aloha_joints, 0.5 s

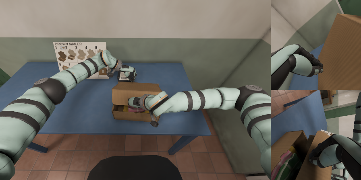R joints 60 43 -76 126 43 -71 41, 392 -15 223, 50 -10 -86, 26 97 4, 0, tips 12 34 104, 18 41 105, 3 40 105. L joints 69 24 -62 48 -81 66 104, 566 -1 221, -9 -24 -97, -23 95 -22, 0, tips 12 -34 105, 18 -42 105, 3 -41 105. Torso joints 374. Base. Head -2 49. Camera 82 -3 701, 64 -2 -77, -3 -100 0
[1.209, 0.418, -1.077, 0.831, -1.406, 1.144, 1.823, 0.00, 0.012, -0.034, 0.105, 0.018, -0.042, 0.105, 0.003, -0.041, 0.105, 1.049, 0.756, -1.335, 2.204, 0.745, -1.247, 0.713, 0.00, 0.012, 0.034, 0.104, 0.018, 0.041, 0.105, 0.003, 0.040, 0.105, 0.374, 0.000, 0.000, 0.000, -0.029, 0.851]

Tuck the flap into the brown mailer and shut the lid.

[1.216, 0.380, -1.100, 0.824, -1.423, 1.113, 1.907, 0.00, 0.012, -0.037, 0.104, 0.018, -0.040, 0.104, 0.003, -0.040, 0.104, 1.049, 0.757, -1.335, 2.201, 0.744, -1.242, 0.710, 0.00, 0.013, 0.037, 0.103, 0.017, 0.039, 0.104, 0.003, 0.040, 0.104, 0.374, 0.000, 0.000, 0.000, -0.028, 0.849]
